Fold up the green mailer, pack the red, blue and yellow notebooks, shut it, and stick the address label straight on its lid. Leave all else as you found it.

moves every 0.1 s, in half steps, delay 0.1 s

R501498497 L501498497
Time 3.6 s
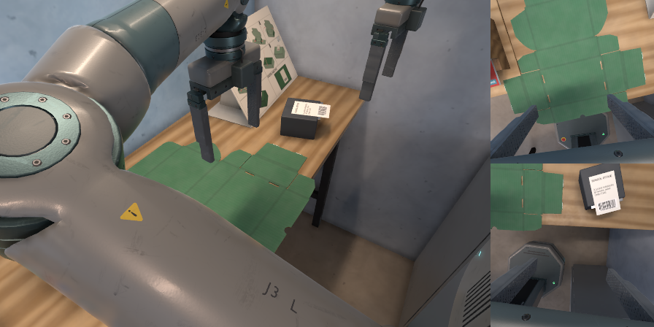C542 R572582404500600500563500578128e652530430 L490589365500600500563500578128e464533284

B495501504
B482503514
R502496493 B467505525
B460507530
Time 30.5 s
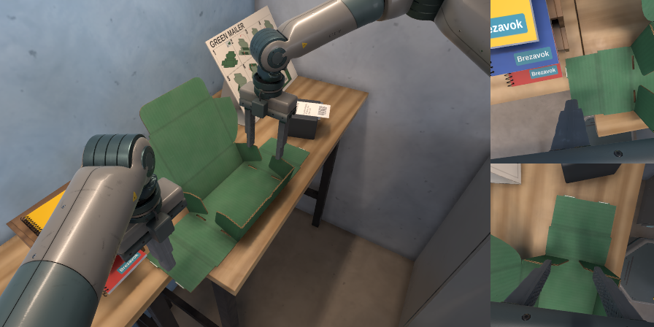C542 R508624399497600502583504444077e590533414 L456630319501600500560499580000e461567235

R505536502495500493500
L497508503501500502500
hold
hold
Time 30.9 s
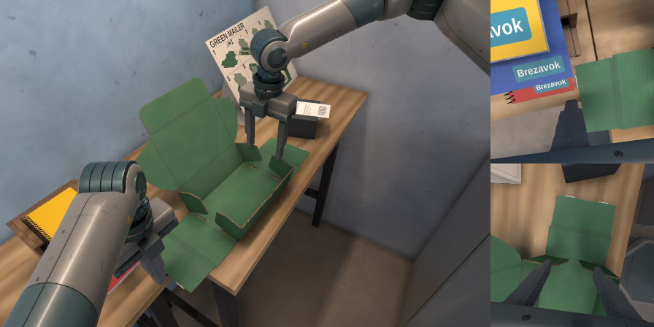C542 R508624399497600502583504444077e590533414 L452638318500600500561500579000e461571235

R507536497496504495500
R511536494499508498486
R512536491497508497500
R511530489495506493488
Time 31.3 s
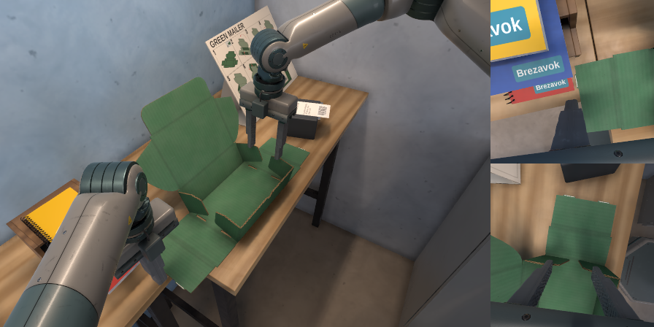C542 R508625398496600503582505443062e590533414 L452639319500600500561500579000e461571234

R512530487491502488500
R510522488491502486490
hold
hold
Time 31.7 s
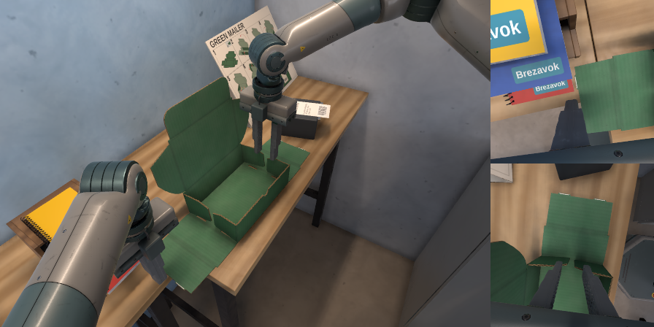C542 R509626397501600500581499442038e588534413 L452639319500600500561500579000e461571234

R504518494497500497500
hold
hold
hold
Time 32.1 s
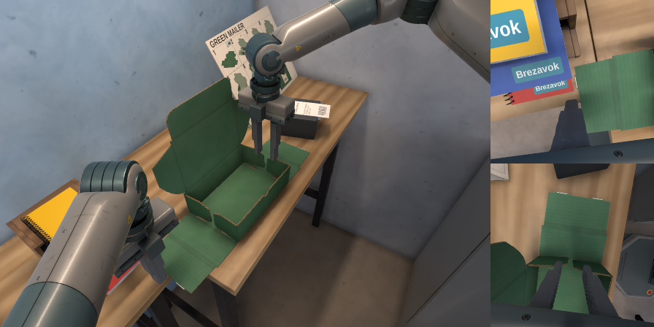C542 R509626397502600498581497442038e588534413 L452639319500600500561500579000e461571234

L496500500500506500500
L489502500500508500500
L489512500500508500500
L494524502
L505526509
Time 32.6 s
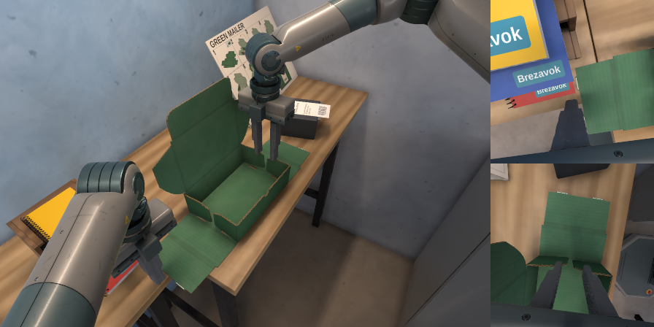C542 R509626397502600498581497442038e588535413 L450639319500600500563500577000e461571234

L512518515
L513506517
L511500513501500502500
L508488510507500508500
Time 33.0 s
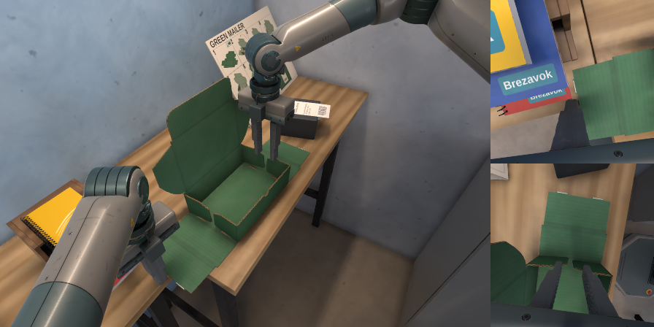C542 R509626397502600498581497442038e588535413 L451642321500600500564500577000e461573236

L507476508515500516500
L508464510529502525500
L514452514545500528500
L522436524557490508500e499502396
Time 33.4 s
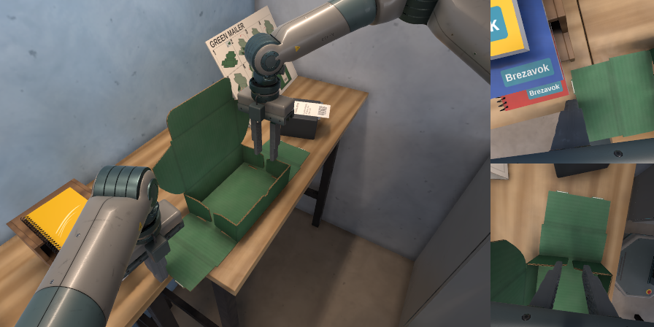C542 R509626397502600498581497442038e588535413 L451640321492600506564500577000e461572232

L532422535561482481500
L542416548556486455500
L548416559544496447513
L552428564525508448500
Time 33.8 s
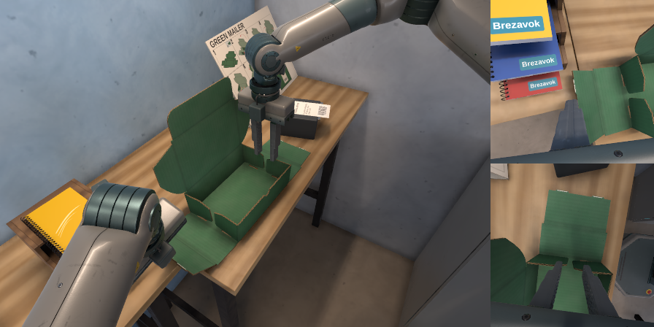C542 R509626396502600498581497442038e588535413 L456627326496592538556470577000e461573216

L555440567506516453540
L558458568495518464500
L561474571490516474540
L567500575492510486540
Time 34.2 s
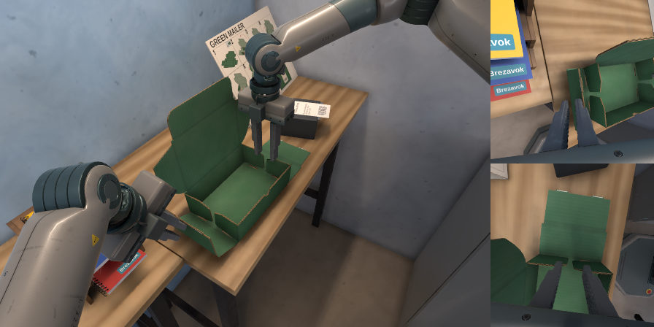C542 R509626396502600498581497442038e588535413 L463619335520588542552454572028e461573224

L571522580495506493534e507506587
L566534578496502500500
L556538569491500505494
L542538555479500517500
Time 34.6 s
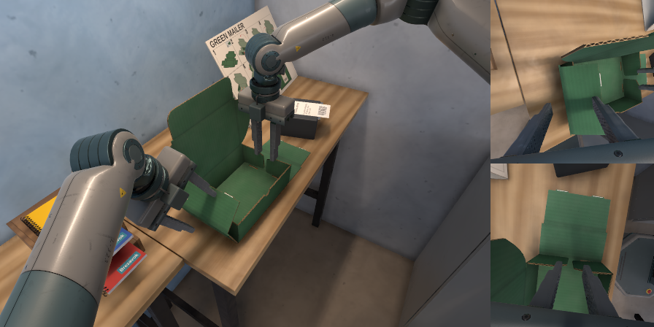C542 R509626396502600498581497442038e588535413 L473620348528588538552453571074e462574238

L531542537465500526492
L516548520455500534500
L504554505451500536491
L495552491457500533500
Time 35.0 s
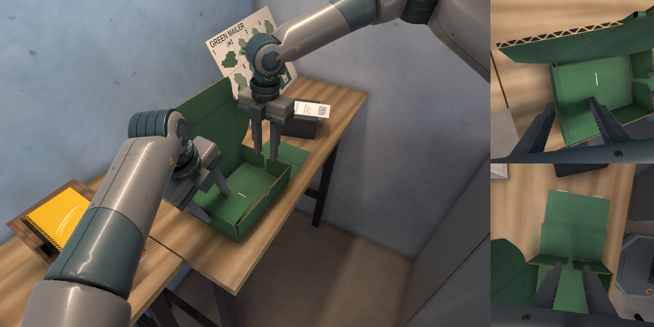C542 R509626397502600498581497442038e588535413 L479627355518596524556471577064e465569254

R504516500499500498495 L490548485464500529486
R504516500 L487540483477500517500
L491532486486500509490
L491518486495500504489
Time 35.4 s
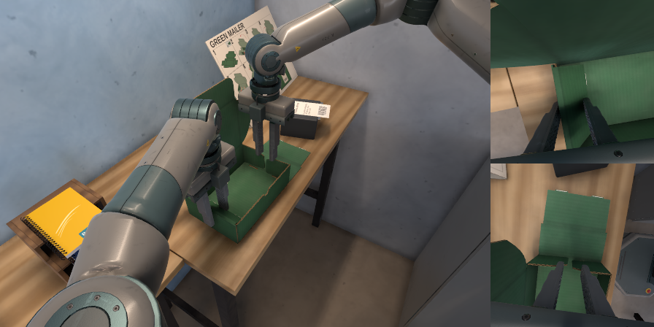C542 R509626397502600497581496441032e588535413 L478636353501600501559498581032e470566268

L493510488499500503492
L492500486
L489496483500500500490
L489494483498500501490
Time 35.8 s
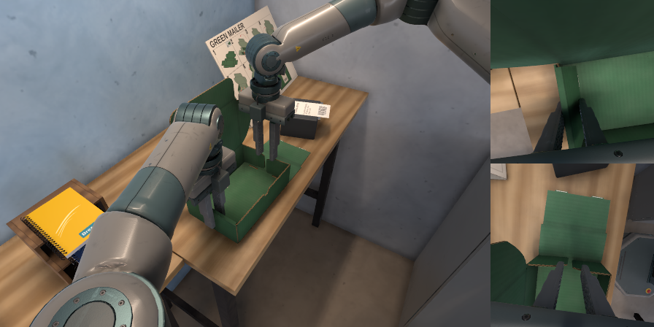C542 R509626397502600497581497441032e588535414 L477637353500600501559499581025e469566267

L491498486498500501490
L495498491496500501491
L496498495496500501493
L499498496499500503495
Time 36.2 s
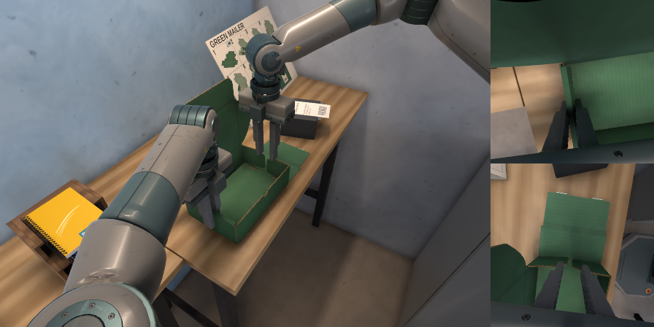C542 R509627397502600498581497441032e588535414 L476636351501600501559498581011e469566265

hold
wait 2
L499514498
L499528498
L499540498
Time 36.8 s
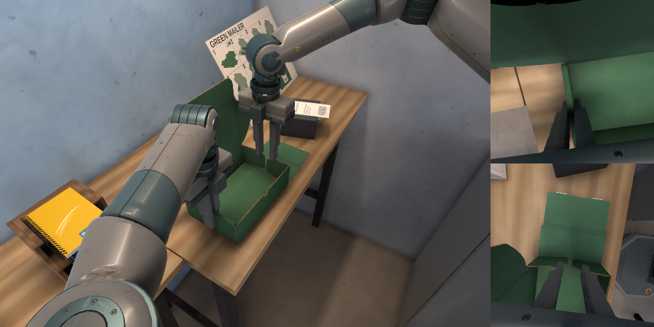C542 R509627397502600498581497441032e588535414 L476636351500600500559500581009e469566266

L499550498
L499552498
R504510500502496499506 L499546498
R522490513503480501500 L501530497
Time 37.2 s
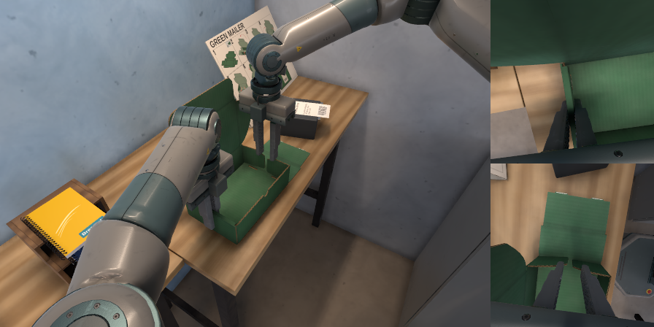C542 R509626397502600498581497441032e588535413 L476638351499600501559500581010e469567265

R545470528504458505515e559484520 L501512497
R572470548502430506500e588494535 L501510497
R585476562501406504490e602508543 L501508497
R587496565501392502500e594528546
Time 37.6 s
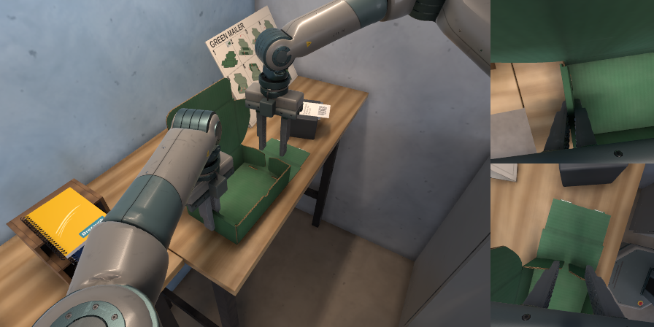C542 R517623402500600500593500463048e600534418 L476638351499600501559500581009e469567265

R575512568502386499480e577538539
R560522567502386499500e562544534
R549528567501386497486e549548528
R543530567501386497500e541544523
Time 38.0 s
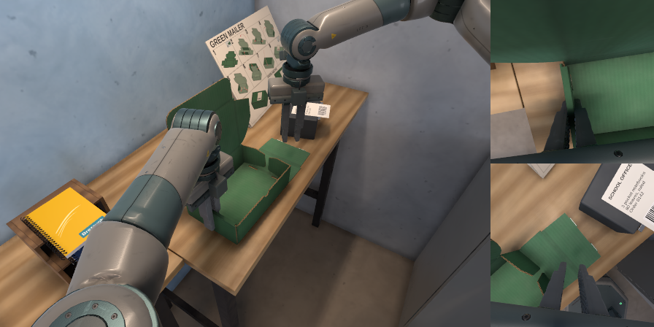C542 R527624412499600500598501518022e610538423 L476638351499600501559500581009e469567265

R538536567500388500493e536546521
R528556562500402500500e522548517
R516572554500422500500
R505564536502452499500
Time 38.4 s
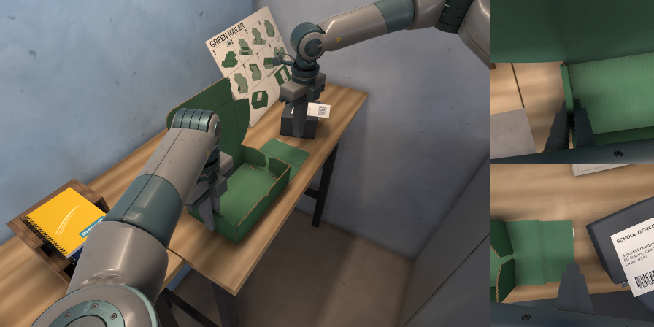C542 R534630423499600500570501571000e617546427 L476638351499600501559500581009e469567265

R501538519502476499500
hold
hold
hold
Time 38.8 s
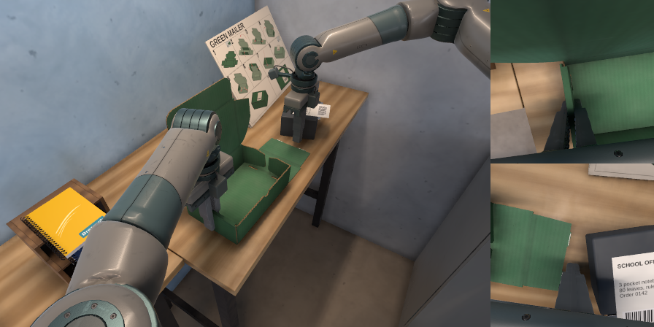C542 R534638428500600500553500585000e617551428 L476638351499600501559500581009e469567265

hold
hold
hold
R497498497
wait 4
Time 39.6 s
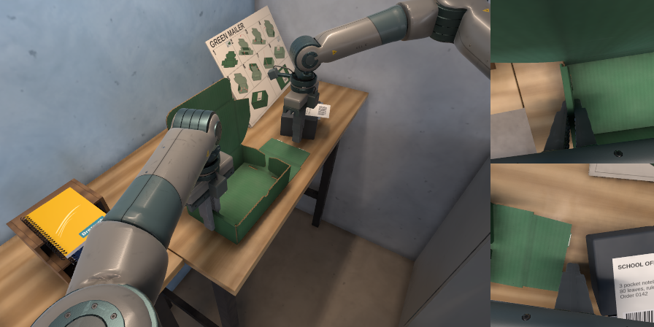C542 R534638428500600500553500585000e617550428 L476638351499600501559500581009e469567265

R499512498
R499524496
R494524489
R489516483
R486506480
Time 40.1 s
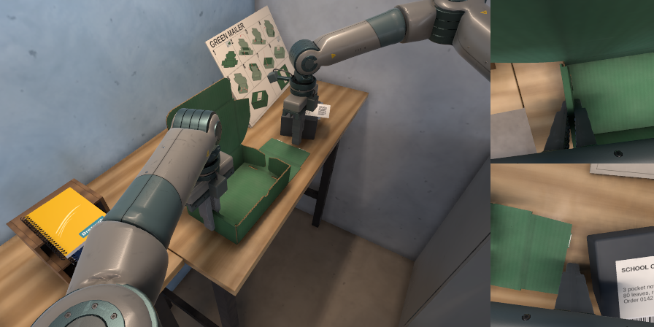C542 R534641427500600500554500584000e616552428 L476638351499600501559500581009e469567265

R487498483501498502500
R490486485505498509500
R490474485512498519500
R490462485516500537500
